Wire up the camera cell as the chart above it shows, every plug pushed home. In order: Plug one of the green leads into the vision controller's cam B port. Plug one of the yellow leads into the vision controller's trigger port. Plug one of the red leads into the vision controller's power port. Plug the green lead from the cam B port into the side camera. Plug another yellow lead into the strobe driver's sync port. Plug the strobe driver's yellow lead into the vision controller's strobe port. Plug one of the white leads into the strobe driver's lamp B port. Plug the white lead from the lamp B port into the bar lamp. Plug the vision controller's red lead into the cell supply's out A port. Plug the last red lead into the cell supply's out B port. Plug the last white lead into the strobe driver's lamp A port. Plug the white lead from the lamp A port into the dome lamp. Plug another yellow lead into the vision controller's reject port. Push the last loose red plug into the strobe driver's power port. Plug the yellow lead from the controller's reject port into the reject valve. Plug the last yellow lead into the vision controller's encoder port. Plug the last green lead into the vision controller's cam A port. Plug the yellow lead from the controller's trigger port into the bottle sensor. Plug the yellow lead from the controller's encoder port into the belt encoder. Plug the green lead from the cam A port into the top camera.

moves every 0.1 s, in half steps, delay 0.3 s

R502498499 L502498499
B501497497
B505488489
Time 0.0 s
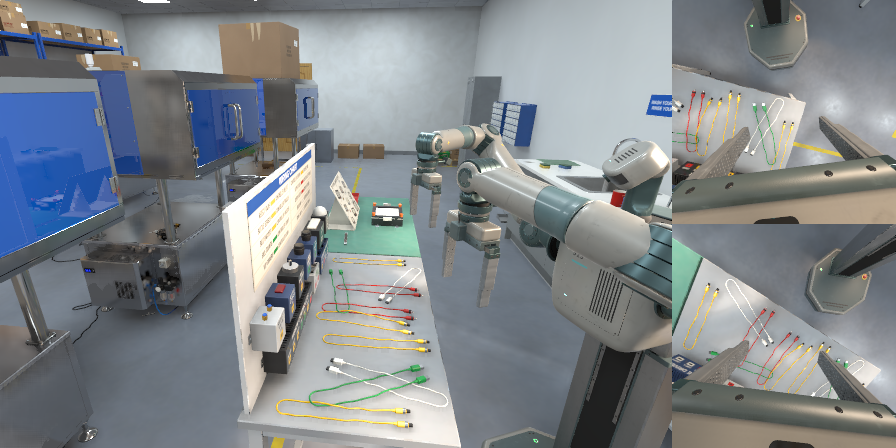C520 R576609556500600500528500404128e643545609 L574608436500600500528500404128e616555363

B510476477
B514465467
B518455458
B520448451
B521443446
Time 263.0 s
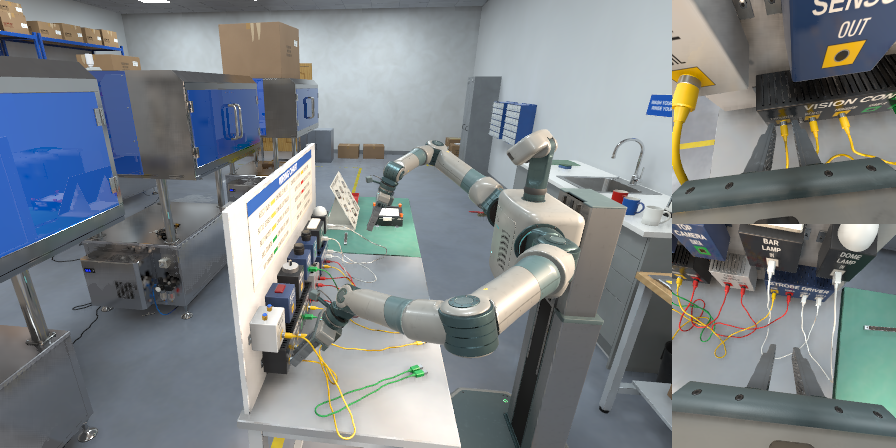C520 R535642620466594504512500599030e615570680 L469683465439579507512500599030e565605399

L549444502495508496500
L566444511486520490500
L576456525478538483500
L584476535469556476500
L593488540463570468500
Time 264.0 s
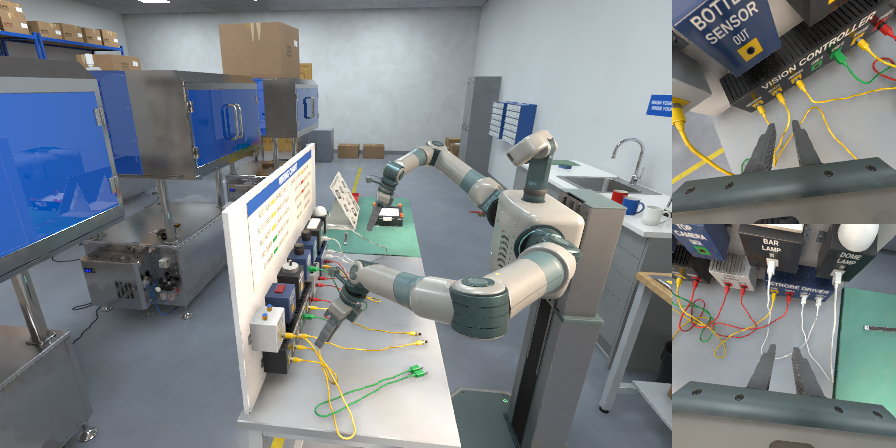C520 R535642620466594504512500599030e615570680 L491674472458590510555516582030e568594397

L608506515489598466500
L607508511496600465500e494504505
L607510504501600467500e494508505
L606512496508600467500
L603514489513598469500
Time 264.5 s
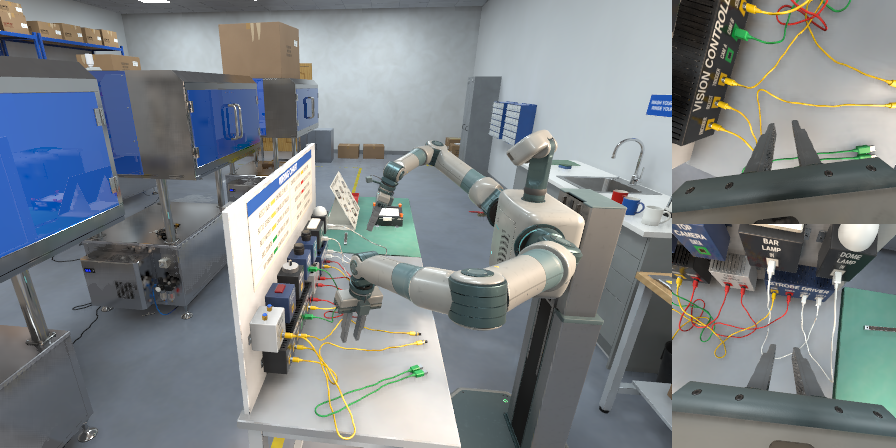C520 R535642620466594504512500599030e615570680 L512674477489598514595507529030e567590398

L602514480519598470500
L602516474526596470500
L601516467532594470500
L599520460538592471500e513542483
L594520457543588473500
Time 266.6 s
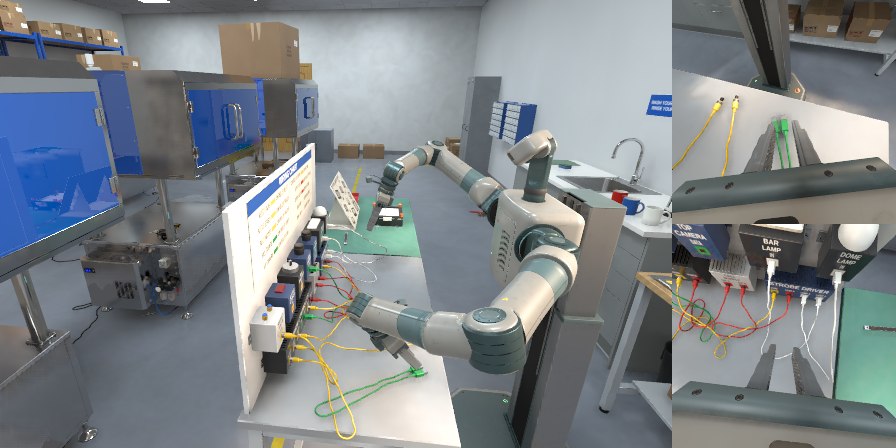C520 R535642620466594504512500599030e615570680 L557684463558579520533500405030e574607390

L498528506499500502500
L495514517
L492506527
L494500527
L505498512
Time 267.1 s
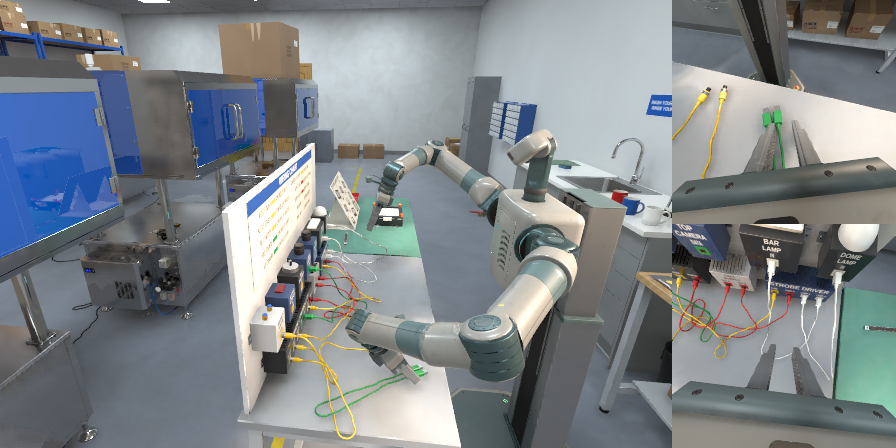C520 R535642620466594504512500599030e615570680 L556695460559578520533500405030e573611391

L516498494
L528500490
L533500495
L534500504
L531500507
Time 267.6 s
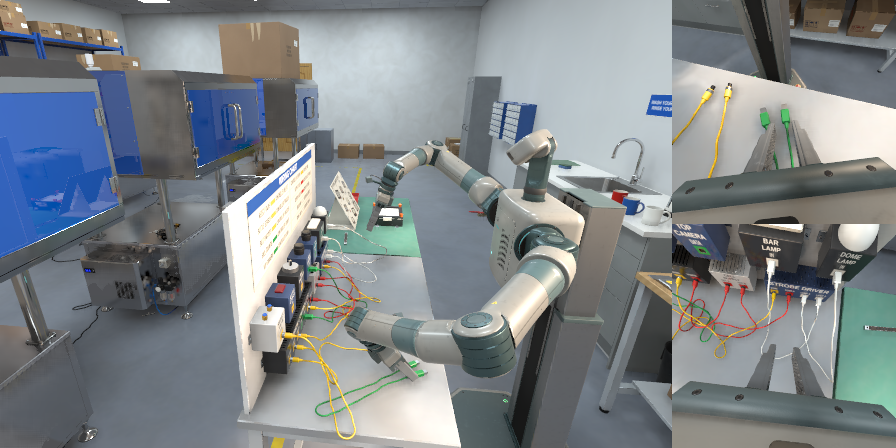C520 R535642620466594504512500599030e615570680 L556695464558579520532500405030e571611393

L523500507
hold
hold
hold
hold
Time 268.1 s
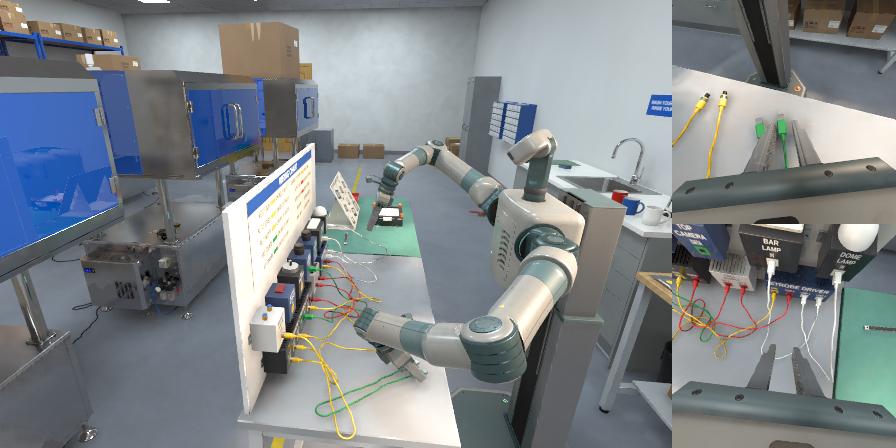C520 R535642620466594504512500599030e615570680 L562696464558579520533500405030e574612390

L502498501500500500470
hold
hold
hold
hold
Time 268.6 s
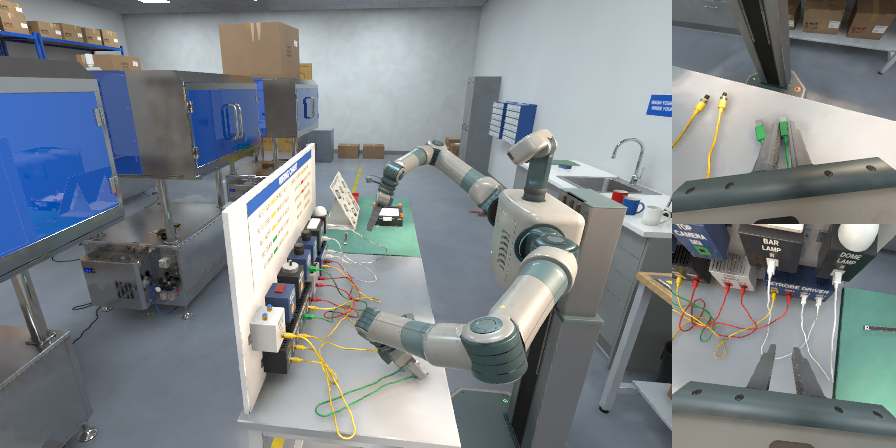C520 R535642620466594504512500599030e615570680 L562696464558579520533500405015e574612390

hold
L502484501
L500466500
L498436501498496501500
L493414504493492502500e501456496
L481414513486480506500
L469430522478468510500
L451458533468450516500
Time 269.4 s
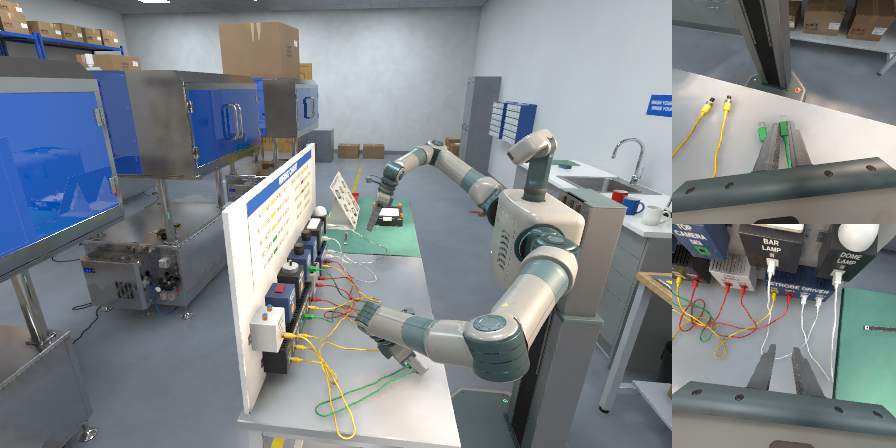C520 R535642620466594504512500599030e615569680 L562690464558579520534499406015e575610389

L436480542461434520500
L426492547460422524500
L419496549461416526500e470462531
L418498551467412528500e469462535
L416498550471410529500
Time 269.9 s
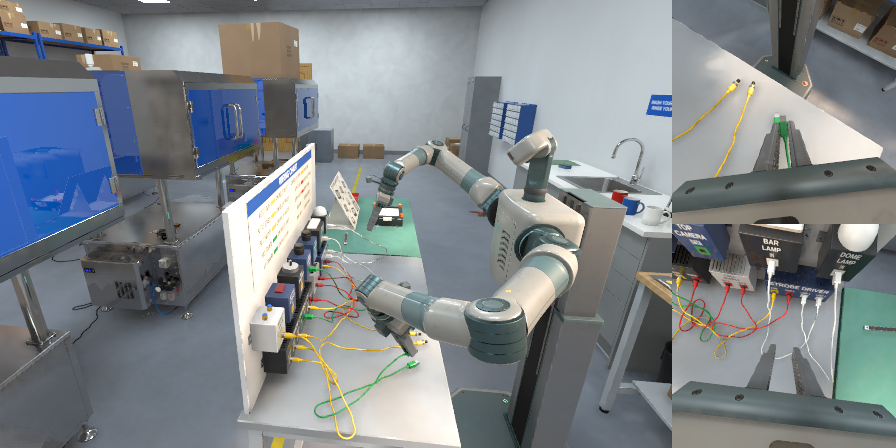C520 R535642620466594504512500599030e615570680 L553680470544588519560486421015e574601390

L416496550477406529500
L415496548481406530500
L415496548487404530500
L415496548493404531500e470476539
L415496548499404531500
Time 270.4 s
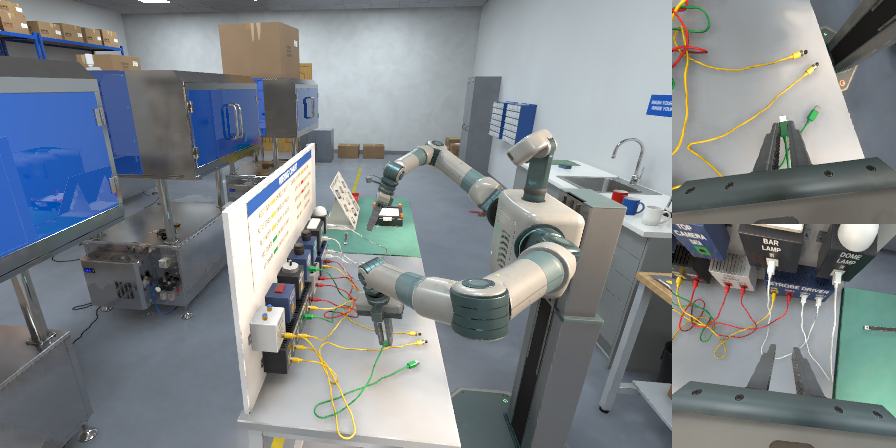C520 R535642620466594504512500599030e615570680 L538680479519597516594487468015e568594396

L417494549505404533500
L417494547511406533500
L417494547517406534500
L416494544523408534500
L417494547527408535500e464528546
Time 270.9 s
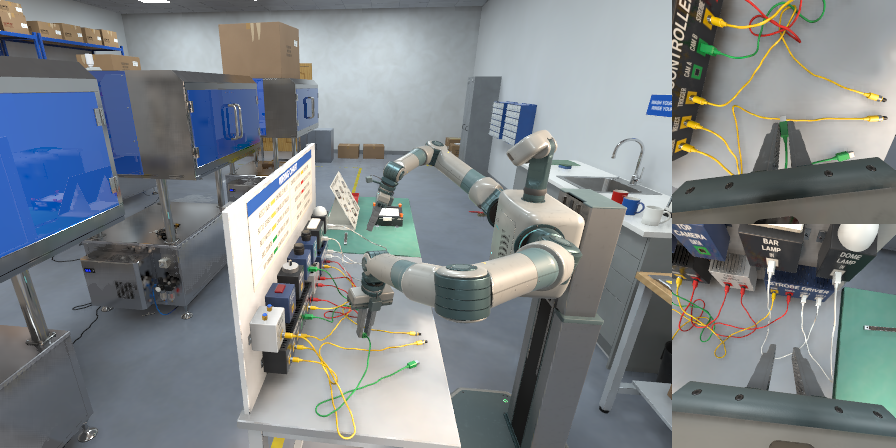C520 R535642620466594504512500599030e615570680 L519679489486598513592508539015e562590404

L418494545534410535500e466538544
L421496543537416536500e468546545
L422500539537426532500
L421504533533438529500
L419512526525456520500
